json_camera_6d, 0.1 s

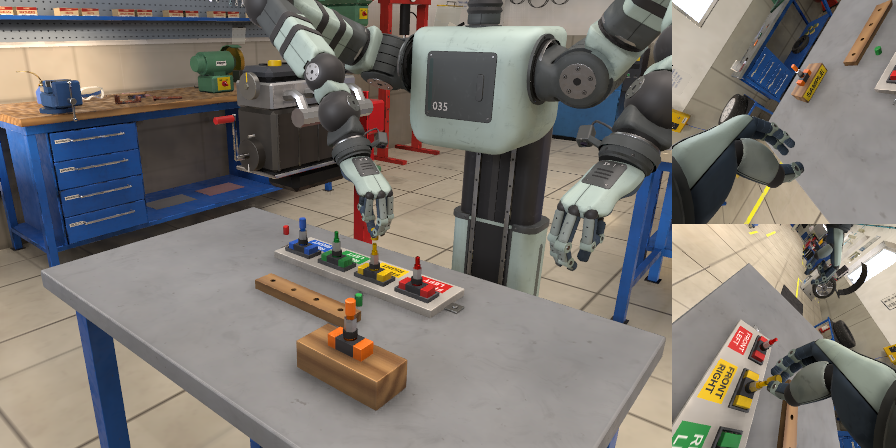R 63 7 892, 1 94 33, 47 29 -83, 5, tips 13 30 104, 20 48 105, 5 49 105, -8 36 47. L 287 38 657, 1 94 35, 84 -20 51, 20, tips 12 -23 104, 20 -55 105, 5 -55 105, -8 -34 55. Base. Camera 411, 0 -94 -34
{"right": {"position": [0.063, 0.007, 0.892], "rotation": [0.884, -0.162, 0.439, 0.468, 0.290, -0.835], "gripper": 0.005, "thumb": [0.013, 0.030, 0.104], "index": [0.020, 0.048, 0.105], "middle": [0.005, 0.049, 0.105], "ring": [-0.008, 0.036, 0.047]}, "left": {"position": [0.287, 0.038, 0.657], "rotation": [-0.547, -0.291, 0.785, 0.837, -0.197, 0.511], "gripper": 0.020, "thumb": [0.012, -0.023, 0.104], "index": [0.020, -0.055, 0.105], "middle": [0.005, -0.055, 0.105], "ring": [-0.008, -0.034, 0.055]}, "base": [0.000, 0.000, 0.000]}

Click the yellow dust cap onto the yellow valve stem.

{"right": {"position": [0.064, 0.008, 0.893], "rotation": [0.884, -0.166, 0.438, 0.468, 0.280, -0.838], "gripper": 0.000, "thumb": [0.013, 0.036, 0.103], "index": [0.019, 0.045, 0.104], "middle": [0.005, 0.045, 0.104], "ring": [-0.008, 0.036, 0.047]}, "left": {"position": [0.288, 0.038, 0.657], "rotation": [-0.547, -0.292, 0.784, 0.837, -0.196, 0.511], "gripper": 0.019, "thumb": [0.012, -0.023, 0.104], "index": [0.020, -0.055, 0.105], "middle": [0.005, -0.055, 0.105], "ring": [-0.008, -0.034, 0.054]}, "base": [0.000, 0.000, 0.000]}
